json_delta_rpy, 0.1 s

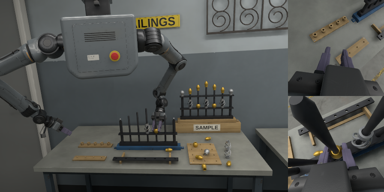R 263 -282 895, -62 35 -70, 49 87 0, 31. L 277 289 938, 37 -61 -70, -86 -52 0, 29. Base. Camera -1088 -66 1468, 97 -11 -24, -12 -99 -6

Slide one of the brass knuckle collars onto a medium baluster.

{"right": {"grip": 0.54}}
